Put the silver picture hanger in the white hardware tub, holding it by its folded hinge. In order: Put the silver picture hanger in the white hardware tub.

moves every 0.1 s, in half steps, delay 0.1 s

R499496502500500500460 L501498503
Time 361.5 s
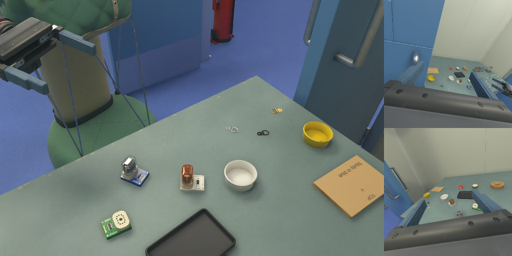C544 R451581370589512456455503411110e289629395 L544543455517510402402488482110e581612599

R508500507500500500460
R523504512501500503460
R538510518501498505460e527464458
R547512519502498508462
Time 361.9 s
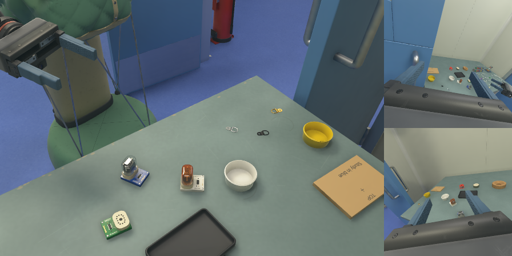C544 R454582371589513456455503411071e291629393 L545543455517510402402488482110e581612599

R551514521503496511500e556484452
R557516522505496512500e589538460
R562520525505496515500e613572467
R568522526505496515500e620566466
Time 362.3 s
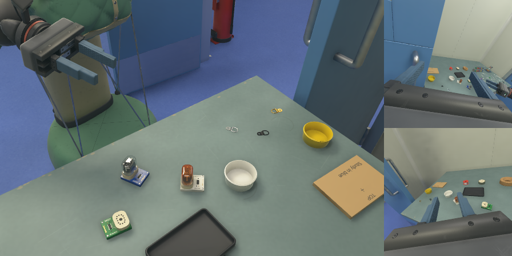C544 R465586375588521458457502410044e301627384 L545543455517510402402488482110e581612598

R576524529506494517500e622542463 L498496503
R584530531507494520500e629532463
R592536533509494524500e641530465
R590540532509492524500e634524475
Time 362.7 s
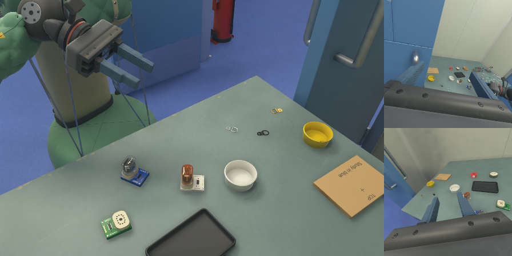C544 R482593380586534462460500408044e326637377 L544543455517510402402488482110e581612598

R591544531509492524500e623502473
R589548530508494526500e618500477
R585550525509494524500e613508490
R582556523510494522500e604518501
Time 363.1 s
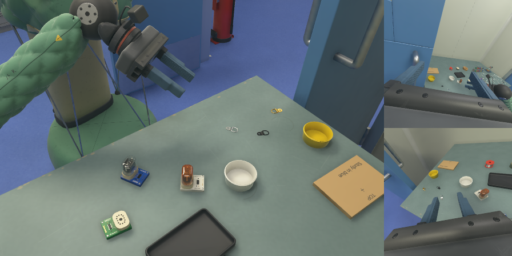C544 R501603386580551469464499407044e352639371 L545543455517510402402488482110e581612598

R573560518508494518500e588520508
R565562513506496517500e574518509
R549556508505496512500e551518512
R533546503502498508500e532518512
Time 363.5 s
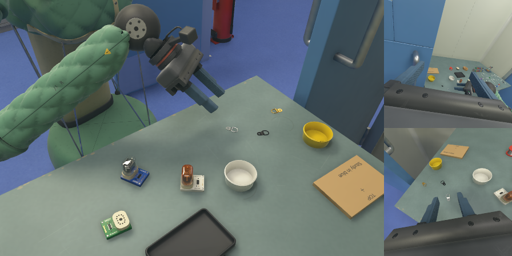C544 R517616389573564475468500405044e370642372 L545543455517510402402488482110e581612599

R519536500501498505500
R510522499
R504510498
R501504498
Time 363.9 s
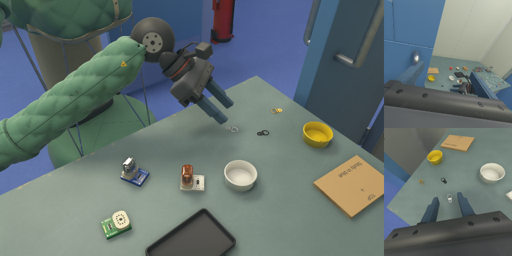C544 R521623389571566476469500405044e374645373 L545543455517510402402488482110e581612599

hold
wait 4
R496496502
R495494501
hold
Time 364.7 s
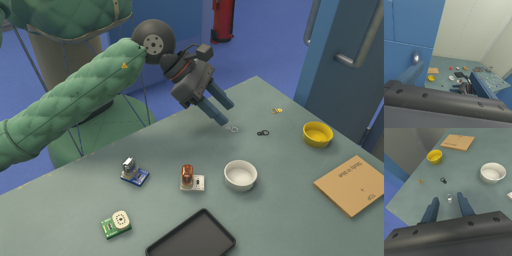C544 R521623389571566476469500405044e374645373 L545543455516510402402488482110e581612599

hold
hold
R508508498500500500478
R516518493
R518526492
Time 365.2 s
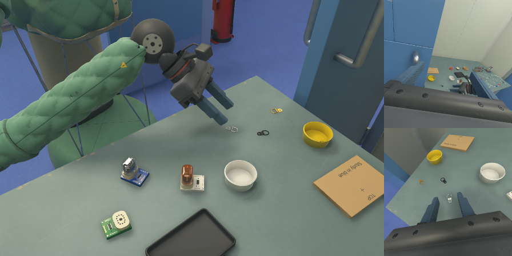C544 R521623389571566476469500405044e374645373 L545543455516510402402488482110e581612599

R512528495
R505524496
R501520498
R498514499
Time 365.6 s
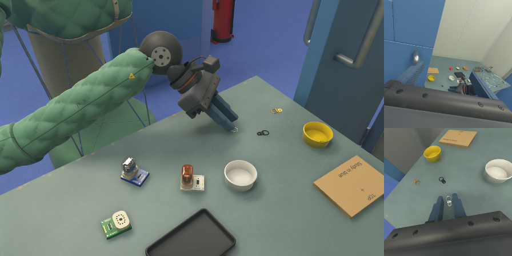C544 R524630388571566476469500405022e375647375 L545543455516510402402488482110e581612599

R499510502
hold
R498504499500502500500
hold
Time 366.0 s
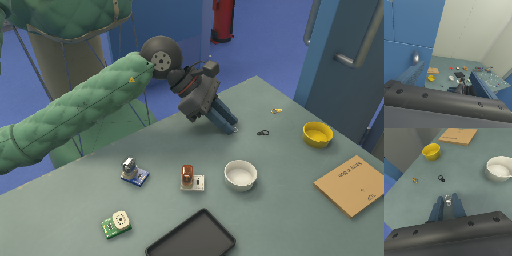C544 R525631388572566476469500405022e374648375 L545543455517510402402488482110e581612599

hold
R500502500500500500497e509508505
R500500500500500500496e509508505
Re510504503
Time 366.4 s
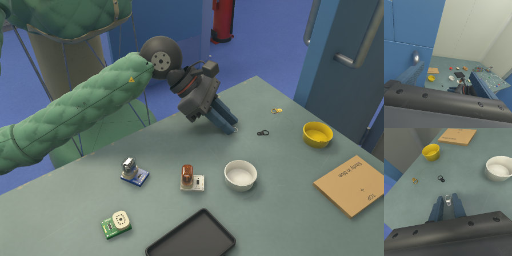C544 R525631388572565476468500405022e374648376 L545543455517510402402488482110e581612599

R500500500500500500497
hold
R500500500500500500497
hold
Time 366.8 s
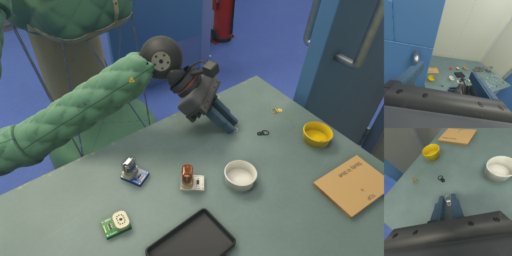C544 R525631388572565476468500405016e374649376 L545543455516510402402488482110e581612598

R500500500500500500497
hold
R500500500500500500497
hold
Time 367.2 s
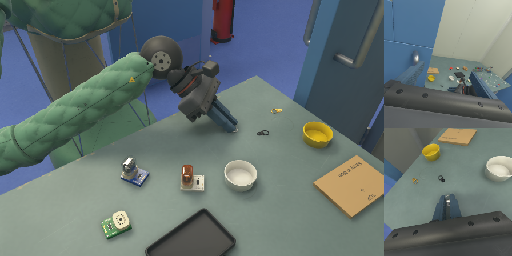C544 R525631388572566476468500405010e374649376 L545543455517510402402488482110e581612598

hold
hold
R498490499
R499478497
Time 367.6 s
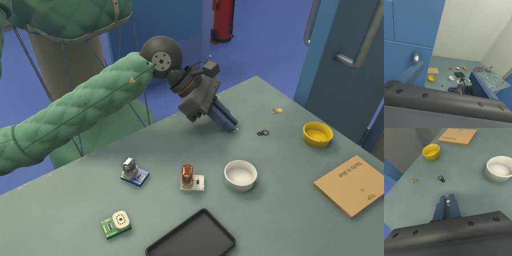C544 R525631388572566476468500405009e375649376 L545543455517510402402488482110e581612598

R499458490501504503500
R499446478502508504500
R499442462504518505500e541476489
R501448447507526509500e549476492 L497498501
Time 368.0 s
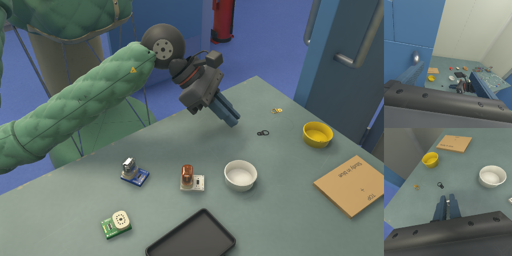C544 R525623384569567474464500407009e378645373 L545543455517510402402488482110e581612598

R503460439507532511500e553474492
R502470434507534511500e549474492
R501480431507534511500e545478494
R501488428507534511500e544480496
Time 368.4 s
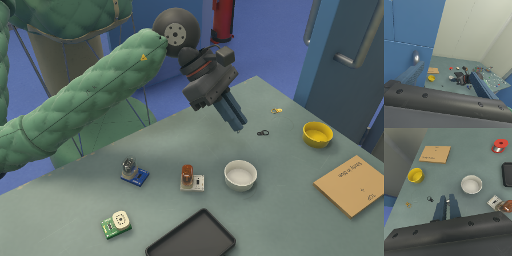C544 R526616371557574463444502417009e387639371 L545543455516510402402488482110e581612599

R500496430506532510500
R501504431506532510500
R502512438505526508500
R501518447503520506500
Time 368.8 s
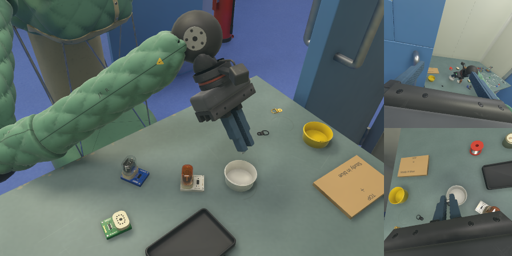C544 R527616357542580456427501432009e394635370 L545543455517510402402488482110e581612599

R496518463502512504500
R497514482
R498508492
R498502496
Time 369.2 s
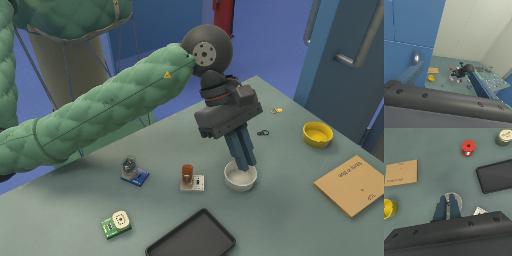C544 R527620350537581455422500437009e396634370 L545543455517510402402488482110e581612599

hold
R497498501
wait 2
R498512499
R497526498
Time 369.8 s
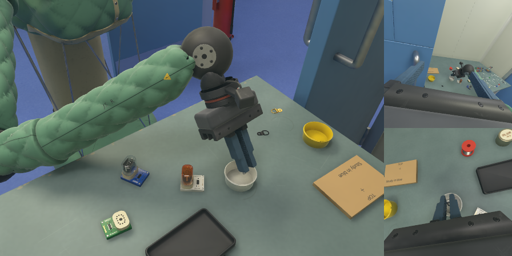C544 R527621350537581454422500437009e395635370 L545543455516510402402488482110e581612599

R497528498
R497520501
R495516504
R494510506
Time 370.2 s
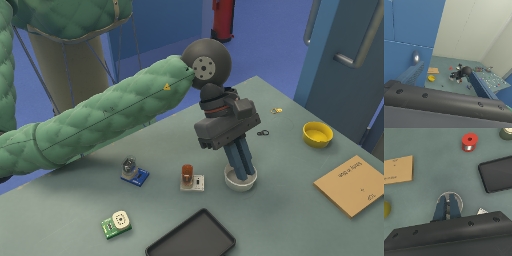C544 R527626350537581454422500437009e394637371 L545543455517510402402488482110e581612599

R492508505
R492506505
R491506507
R492508505
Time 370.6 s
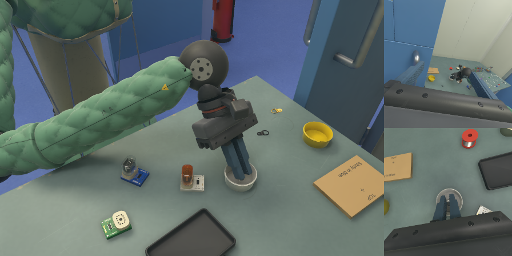C544 R526628351537581454422500437009e392638371 L545543456516510402402488482110e581612598

R495512501e504514509
R496514500
hold
hold
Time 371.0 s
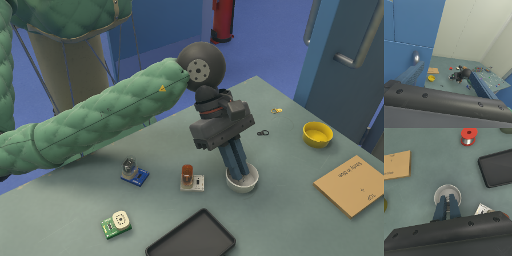C544 R525629352537581454422500437009e391639372 L545543456516510402402488482110e581612598

hold
hold
hold
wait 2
R499504502500500500507
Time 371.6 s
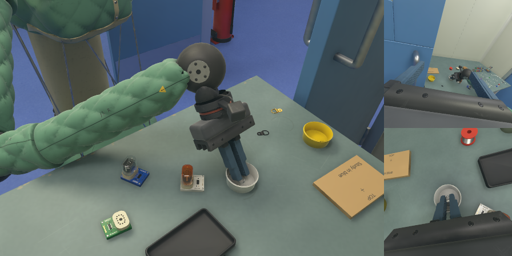C544 R525629352537581454422500437009e391640372 L545543456516510402402488482110e581612598

hold
hold
hold
hold
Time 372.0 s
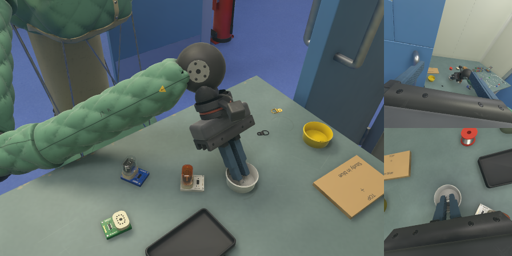C544 R525629352537581454422500438009e391640372 L545543456516510402402488482110e581612598

hold
R497502501
R496494502
R495478504
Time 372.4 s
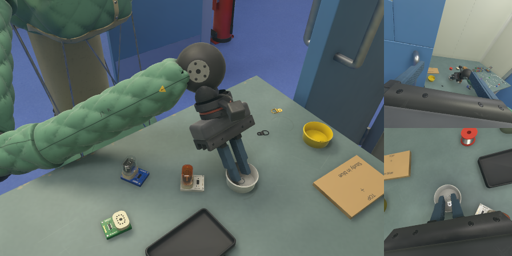C544 R525629352537581454422500437016e391640372 L545543456517510402402488482110e581612598

R492456505
R485438514498500499500
R473422526493500496500
R461416535487500490500
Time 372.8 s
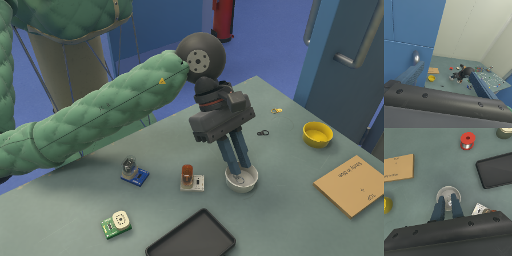C544 R524623353537581454422500437016e392637370 L545543455517510402402488482110e581612598

R452424539485500486500e475494492
R449434539483500485500e470502496
R453446540487500487500
R461462535489500491500
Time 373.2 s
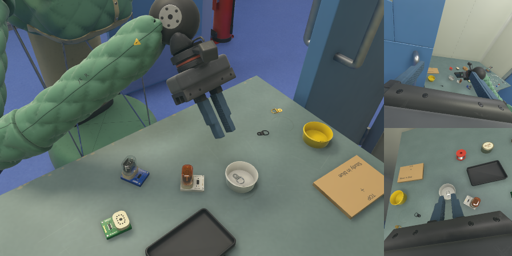C544 R515607361543572446422500437016e387634368 L545543456516510402402488482110e581612599

R470476524493500496500
R482486515497500498500
hold
hold
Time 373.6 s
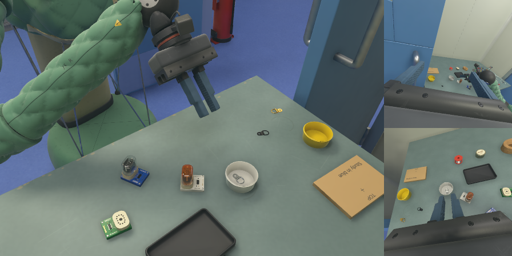C544 R509601366547567442422500437016e383633367 L545543455516510402402488482110e581612599

hold
R497498501
hold
hold
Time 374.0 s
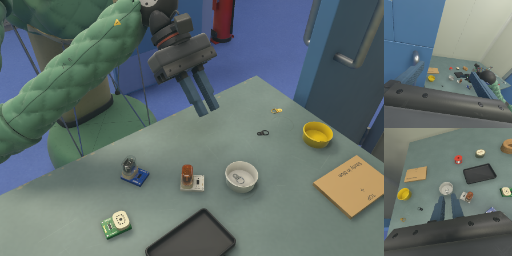C544 R509601366546567442422500437016e383633367 L545543455516510402402488482110e581612599

hold
hold
hold
hold
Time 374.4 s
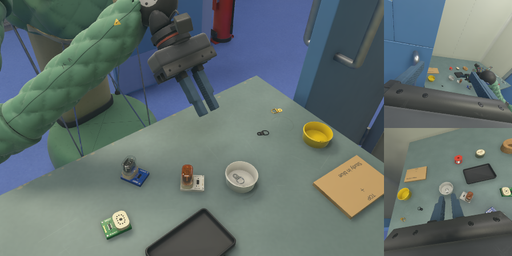C544 R509601366546567442422500437016e383633367 L545543455516510402402488482110e581612599

hold
hold
hold
hold
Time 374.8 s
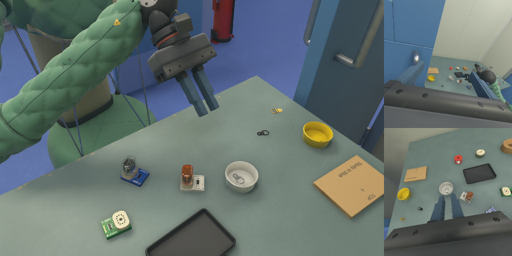C544 R509601366546567442422500437016e383633367 L545543455516510402402488482110e581612599

done
